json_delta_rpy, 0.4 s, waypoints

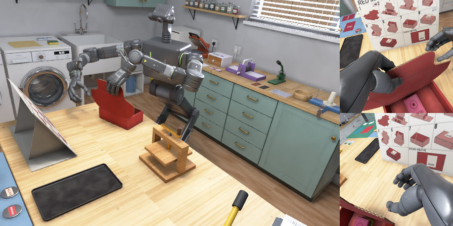R 577 -157 924, -10 82 -56, 99 2 -16, 43, tips 15 18 125, 21 76 126, 4 76 126, -13 77 122, -28 79 109. L 527 3 998, -13 -37 -92, -99 8 11, 0, tips 17 -42 124, 22 -54 126, 5 -53 125, -13 -51 123, -28 -51 109. Base. Camera 1421 884 1522, -77 -45 -46, -54 84 10

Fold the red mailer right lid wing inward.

{"right": {"position": {"x": -3.1, "y": 6.8, "z": 0.2}, "rotation": {"roll": -0.2, "pitch": -0.3, "yaw": 0.0}, "thumb": {"thumb_x": 0.1, "thumb_y": 0.0, "thumb_z": 0.0}, "index": {"index_x": 0.5, "index_y": 0.0, "index_z": 0.1}, "middle": {"middle_x": 0.0, "middle_y": -0.4, "middle_z": -0.5}, "ring": {"ring_x": 0.0, "ring_y": -0.2, "ring_z": 0.0}, "little": {"little_x": 0.1, "little_y": 0.3, "little_z": 0.1}}, "left": {"position": {"x": -23.3, "y": 0.7, "z": -11.9}, "rotation": {"roll": -0.1, "pitch": -7.5, "yaw": 0.4}, "thumb": {"thumb_x": 4.8, "thumb_y": -41.4, "thumb_z": -27.3}, "index": {"index_x": -3.4, "index_y": 26.3, "index_z": -14.1}, "middle": {"middle_x": -0.2, "middle_y": 10.4, "middle_z": -5.4}, "ring": {"ring_x": 1.5, "ring_y": 8.6, "ring_z": -3.7}, "little": {"little_x": 1.1, "little_y": 2.7, "little_z": -1.1}}, "base": {"forward": 0.1, "left": -0.2, "turn_left": 0.0}}
